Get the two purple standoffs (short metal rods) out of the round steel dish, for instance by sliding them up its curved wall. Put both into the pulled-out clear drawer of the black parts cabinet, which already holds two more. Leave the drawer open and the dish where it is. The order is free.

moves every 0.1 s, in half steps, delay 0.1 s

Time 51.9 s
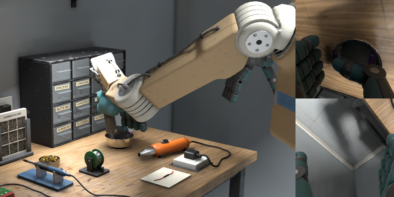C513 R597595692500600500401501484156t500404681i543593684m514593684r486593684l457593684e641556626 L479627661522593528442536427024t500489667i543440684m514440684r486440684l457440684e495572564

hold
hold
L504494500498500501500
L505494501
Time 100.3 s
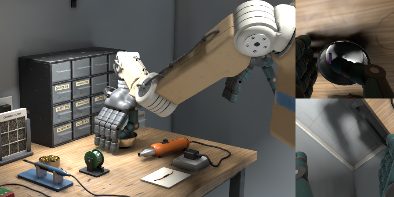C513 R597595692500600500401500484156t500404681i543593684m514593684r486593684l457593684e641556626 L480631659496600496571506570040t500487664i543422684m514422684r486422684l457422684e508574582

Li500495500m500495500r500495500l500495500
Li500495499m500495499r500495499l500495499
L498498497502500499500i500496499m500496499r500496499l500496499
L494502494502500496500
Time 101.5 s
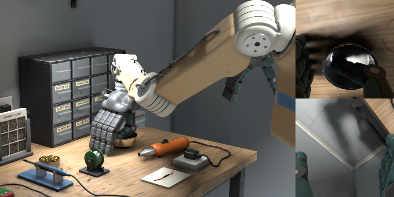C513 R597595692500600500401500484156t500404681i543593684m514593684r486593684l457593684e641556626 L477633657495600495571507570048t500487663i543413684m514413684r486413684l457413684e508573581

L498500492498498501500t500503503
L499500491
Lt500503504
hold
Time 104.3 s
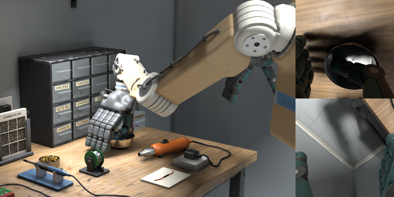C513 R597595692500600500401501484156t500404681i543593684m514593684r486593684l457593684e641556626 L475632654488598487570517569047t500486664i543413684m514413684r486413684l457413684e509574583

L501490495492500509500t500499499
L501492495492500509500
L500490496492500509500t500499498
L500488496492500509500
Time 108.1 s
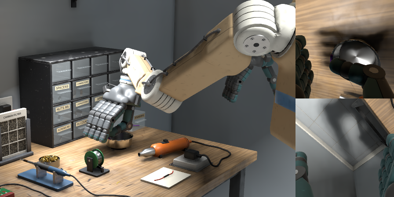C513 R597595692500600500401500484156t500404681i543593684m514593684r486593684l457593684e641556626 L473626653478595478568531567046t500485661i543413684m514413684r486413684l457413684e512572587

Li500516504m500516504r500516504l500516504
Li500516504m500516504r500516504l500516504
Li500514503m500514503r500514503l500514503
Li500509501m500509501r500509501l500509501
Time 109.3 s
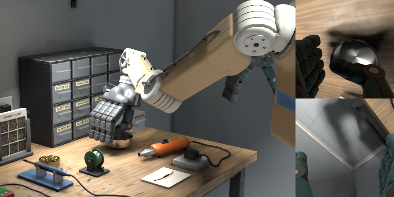C513 R597595692500600500401500484156t500404681i543593684m514593684r486593684l457593684e641556626 L473626652478595478568531567017t500485661i543442686m514442686r486442686l457442686e512572587

L500498496500504500500i500503499m500503499r500503499l500503499
L499500494500508500500i500503499m500503499r500503499l500503499
L498498492500508500500
L499496491i500503499m500503499r500503499l500503499
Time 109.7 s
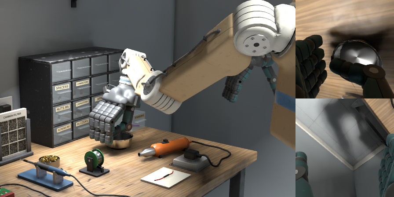C513 R597595692500600500401500484156t500404681i543593684m514593684r486593684l457593684e641556626 L472627652477595479570531564013t500485661i543446685m514446685r486446685l457446685e512573586

L501496495500502500500i500503499m500503499r500503499l500503499
Li500503499m500503499r500503499l500503499
Li500503499m500503499r500503499l500503499
Li500503499m500503499r500503499l500503499
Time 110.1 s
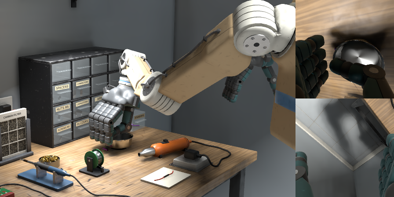C513 R597595692500600500401500484156t500404681i543593684m514593684r486593684l457593684e641556626 L472627651477595479571531563009t500485661i543450684m514450684r486450684l457450684e511573586

hold
L503496498502500499500
L508500502508500493500
L513504506514500487500
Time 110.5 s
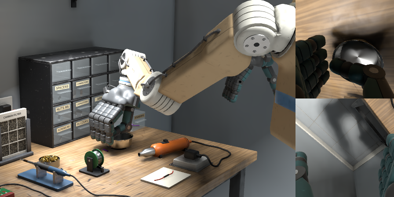C513 R597595692500600500401500484156t500404681i543593684m514593684r486593684l457593684e641556626 L472627652478595480571530563007t500485661i543452683m514452683r486452683l457452683e511573585

L516504507516500484500
L516502507516500484500
L519498510
L526498508
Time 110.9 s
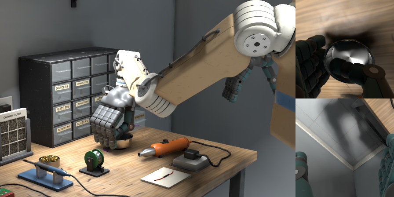C513 R597595692500600500401500484156t500404681i543593684m514593684r486593684l457593684e641556626 L475629654488599490574515566007t500485661i543452683m514452683r486452683l457452683e508574581

L532496511502500499500
L531496510
L528496509
L525494507i500500501m500500501r500500501l500500501
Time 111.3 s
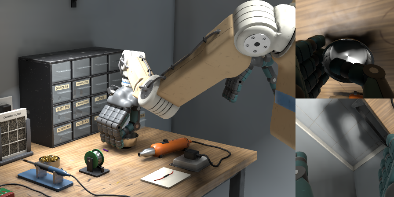C513 R597595692500600500401500484156t500404681i543593684m514593684r486593684l457593684e641556626 L481629657489599491574514566007t500485661i543452683m514452683r486452683l457452683e511575583

L513484502502500499500
L501472495502500496500
L495456491502500496500i500501500m500501500r500501500l500501500
L495446491502500496500i500502499m500502499r500502499l500502499
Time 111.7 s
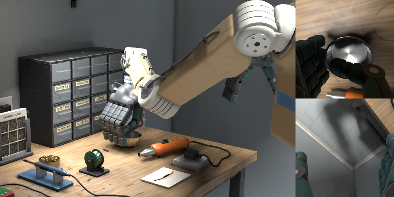C513 R597595692500600500401501484156t500404681i543593684m514593684r486593684l457593684e641556626 L482626657491599492574512566008t500485661i543451684m514451684r486451684l457451684e510575582

L499458494i500501499m500501499r500501499l500501499
hold
L503496498500500500500
hold
L501496497500502500500t500522512i500503500m500503500r500503500l500503500
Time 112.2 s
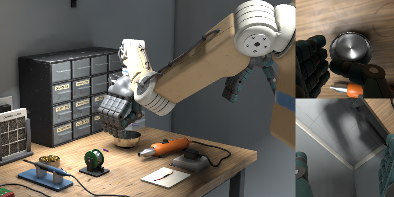C513 R597595692500600500401500484156t500404681i543593684m514593684r486593684l457593684e641556626 L482620656492599493574511566006t500485661i543452683m514452683r486452683l457452683e507573582

L499494494500512500500t500545519i500508500m500508500r500508500l500508500
L498490492500526500500t500542517i500512500m500512500r500512500l500512500
L494488490500536500500i500512500m500512500r500512500l500512500
L491490489500544500500i500512500m500512500r500512500l500512500
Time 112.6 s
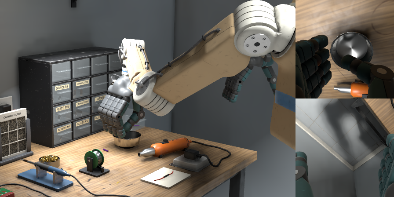C513 R597595692500600500401500484156t500404681i543593684m514593684r486593684l457593684e641556626 L481619656491599494583510555031t500518678i543461683m514461683r486461683l457461683e506573580

L489492485501546502500i500502500m500502500r500502500l500502500
L486492485501546502500t500501500i500498500m500498500r500498500l500498500
L484492484500546500500t500502500i500502500m500502500r500502500l500502500
L483492482500546500500i500505500m500505500r500505500l500505500
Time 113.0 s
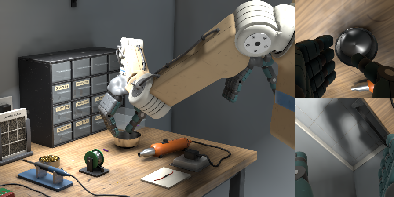C513 R597595692500600500401500484156t500404681i543593684m514593684r486593684l457593684e641556626 L478618654489599498595511528036t500528680i543466684m514466684r486466684l457466684e503573576

L479494480500546500500
L478496478500546500500i500505500m500505500r500505500l500505500
L476496479500546500500t500498500i500501500m500501500r500501500l500501500
L475500477500546500500t500494498i500502499m500502499r500502499l500502499
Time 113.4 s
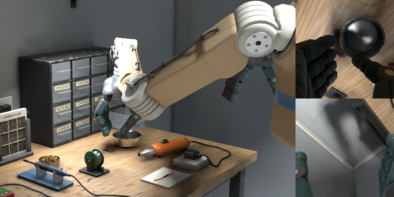C513 R597595692500600500401500484156t500404681i543593684m514593684r486593684l457593684e641556626 L473618650490599501599511493032t500529680i543471683m514471683r486471683l457471683e499573570

L473500477500546500500t500501500i500502500m500502500r500502500l500502500
L471500473500544500500
L476498479501536502500t500503501
L484498484501524502500
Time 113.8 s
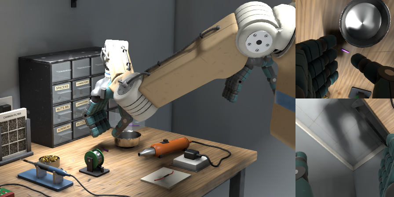C513 R597595692500600500401500484156t500404681i543593684m514593684r486593684l457593684e641556626 L467619646491599505591510459028t500527679i543474683m514474683r486474683l457474683e494571563

L493496492500512500500
hold
L503496498
hold
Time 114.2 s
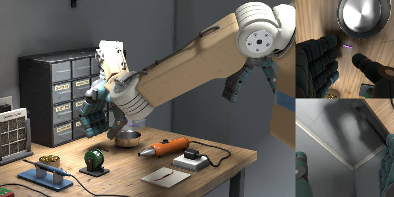C513 R597595692500600500401500484156t500404681i543593684m514593684r486593684l457593684e641556626 L465619644492599506585510449029t500529680i543474683m514474683r486474683l457474683e492570561

L502500496
L500514496499502498500
L500532496
L502540496499502498500
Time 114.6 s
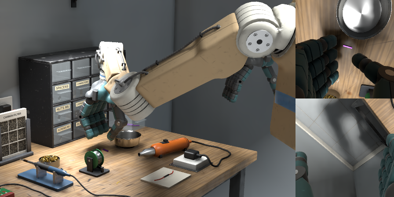C513 R597595692500600500401500484156t500404681i543593684m514593684r486593684l457593684e641556626 L464621644492600505585510448029t500529680i543474683m514474683r486474683l457474683e493570561

L502536496
L503524498
L503514498
L501504497
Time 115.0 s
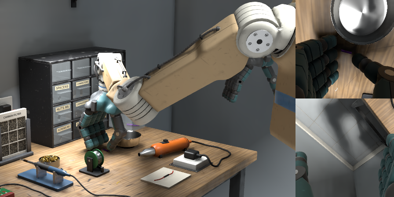C513 R597595692500600500401501484156t500404681i543593684m514593684r486593684l457593684e641556626 L464629644493600505585508448029t500529680i543474683m514474683r486474683l457474683e495573561

L501498497
hold
hold
L503496498t500496500i500505500m500505500r500505500l500505500
L503498498
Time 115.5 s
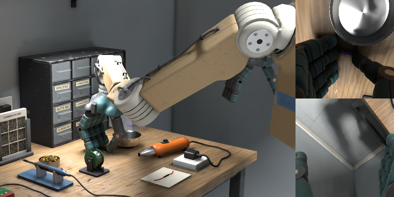C513 R597595692500600500401500484156t500404681i543593684m514593684r486593684l457593684e641556626 L464631644493600505585509448028t500529680i543475683m514475683r486475683l457475683e495574561

Lt500495500i500505500m500505500r500505500l500505500
Lt500496500i500505500m500505500r500505500l500505500
Lt500496500i500505500m500505500r500505500l500505500
Lt500496500i500505500m500505500r500505500l500505500
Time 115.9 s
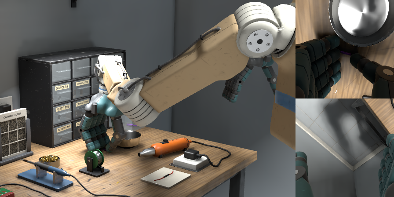C513 R597595692500600500401500484156t500404681i543593684m514593684r486593684l457593684e641556626 L464631644493600505585508448018t500524680i543481683m514481683r486481683l457481683e495574561

Lt500496500i500505500m500505500r500505500l500505500
Lt500496500i500505500m500505500r500505500l500505500
Lt500496500i500505500m500505500r500505500l500505500
Lt500496500i500505500m500505500r500505500l500505500
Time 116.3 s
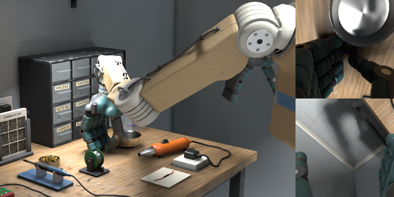C513 R597595692500600500401501484156t500404681i543593684m514593684r486593684l457593684e641556626 L464631644493600505585508448008t500521680i543487683m514487683r486487683l457487683e495574561

Lt500496500i500505500m500505500r500505500l500505500
Lt500496500i500504500m500504500r500504500l500504500
Lt500496500
Lt500496500m500499500
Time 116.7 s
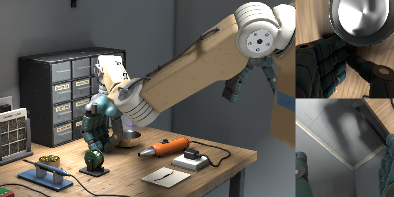C513 R597595692500600500401501484156t500404681i543593684m514593684r486593684l457593684e641556626 L464631644493600505585509448000t500517680i543492683m514492683r486492683l457492683e495574561

Lt500499500m500501500
Lt500496498i500502499m500502499r500502499l500502499
Lt500492496i500504498m500504498r500504498l500504498
Lt500490496m500505498
hold
Li500504498r500504498l500504498
L502494499
L502488499
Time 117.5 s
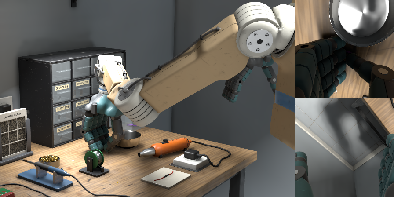C513 R597595692500600500401501484156t500404681i543593684m514593684r486593684l457593684e641556626 L464631644493600505585508448000t500516680i543492683m514492683r486492683l457492683e495574561

L501478497
L500464496
L500462496
hold
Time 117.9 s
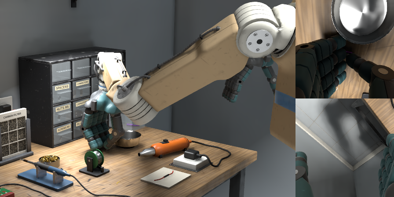C513 R597595692500600500401501484156t500404681i543593684m514593684r486593684l457593684e641556626 L464627644493600505585509447000t500516680i543492683m514492683r486492683l457492683e494573561

L502492499
hold
hold
L501472497501500502500
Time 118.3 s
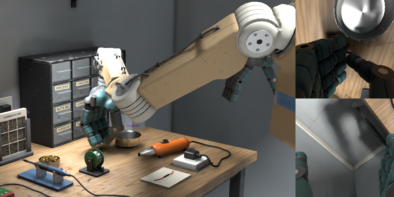C513 R597595692500600500401501484156t500404681i543593684m514593684r486593684l457593684e641556626 L464625644493600505585509448000t500516680i543492683m514492683r486492683l457492683e493571561

L501446502503500505500
L512432521506502510500
L526434540509504516500
L534446559510506517500
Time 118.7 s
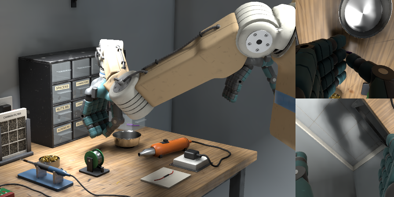C513 R597595692501600500401501484156t500404681i543593684m514593684r486593684l457593684e641556626 L464616645489599508584513447000t500516680i543492683m514492683r486492683l457492683e492569562

L538462570512506516500
L539474575511504515500
L537480576508502514500
L538484577507502512500
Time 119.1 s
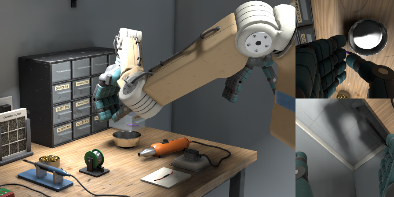C513 R597595692500600500401501484156t500404681i543593684m514593684r486593684l457593684e641556626 L472608660478596516580527446000t500516680i543492683m514492683r486492683l457492683e499572572

L537488580509504511500
L533492580509504511500
L530498580509504511500
L528502581509504511500
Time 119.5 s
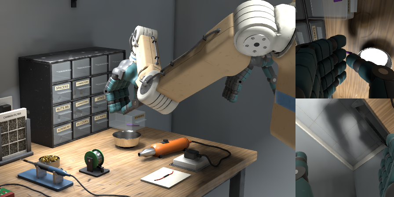C513 R597595692500600500401501484156t500404681i543593684m514593684r486593684l457593684e641556626 L480606681470593522575537446000t500516680i543492683m514492683r486492683l457492683e514572589

L524506581509502511500
L518512582
L510518577
L501520557
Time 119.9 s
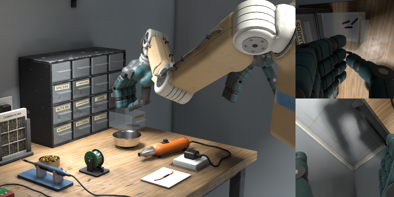C513 R597595692500600500401501484156t500404681i543593684m514593684r486593684l457593684e641556626 L484608697465590526573543446000t500516680i543492683m514492683r486492683l457492683e522567599

L496518533
L496508509
hold
L500496493
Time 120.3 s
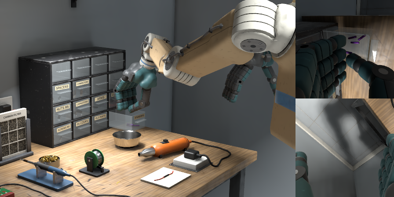C513 R597595692500600500401500484156t500404681i543593684m514593684r486593684l457593684e641556626 L483613707465590526573543446000t500516680i543492683m514492683r486492683l457492683e527557608

hold
Lt500490496
L503498494t500495497i500500499m500500499r500500499l500500499
L503498494t500503499i500491500m500492500r500491500l500491500
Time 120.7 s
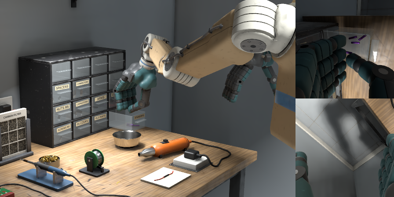C513 R597595692500600500401500484156t500404681i543593684m514593684r486593684l457593684e641556626 L483613707465590526572544447000t500516680i543492683m514492683r486492683l457492683e527558607

L503498494t500509500i500486500m500488500r500486500l500486500
Lt500510501m500487500
Lm500492500
hold
